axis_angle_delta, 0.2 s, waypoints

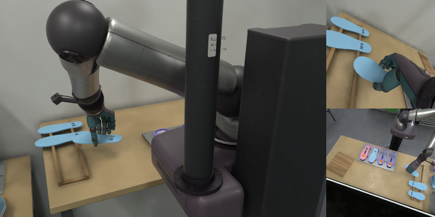R 461 246 66, 0 1 -100, 90 -44 0, 53, tips 15 11 125, 21 81 125, 4 78 125, -12 85 121, -27 90 109. Base. Camera -456 381 555, 85 -34 -40, -38 -93 -1

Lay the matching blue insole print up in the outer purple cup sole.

position: -1.1 -4.7 -0.1; rotation: -0.04 0.00 -1.00 12.5; gripper: 3.9; thumb: 0.0 0.8 -0.1; index: 0.0 -0.4 0.0; middle: 0.0 -0.3 0.0; ring: 0.0 0.0 0.0; little: 0.0 0.0 0.0
base: 0.0 0.0 0.0
